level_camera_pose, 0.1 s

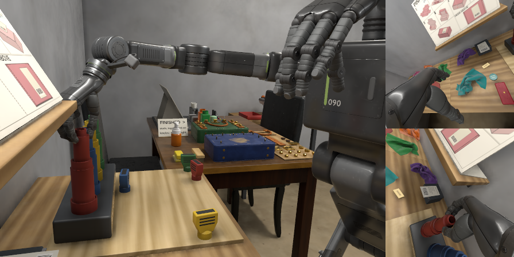R -256 173 663, 0 100 0, -60 -1 -80, 27, tips 15 24 124, 24 66 125, 6 67 125, -10 43 56, -22 41 51. L 162 28 399, 0 100 0, 84 0 55, 96, tips 15 12 123, 21 -106 124, 4 -106 125, -13 -107 122, -28 -104 102. Base. Camera 434, 0 22 97, 100 -2 0
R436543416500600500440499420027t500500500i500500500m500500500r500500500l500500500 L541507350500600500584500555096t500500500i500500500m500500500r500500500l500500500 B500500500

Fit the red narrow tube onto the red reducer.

R436545416500600500440500420012t504538484i497479492m499483493
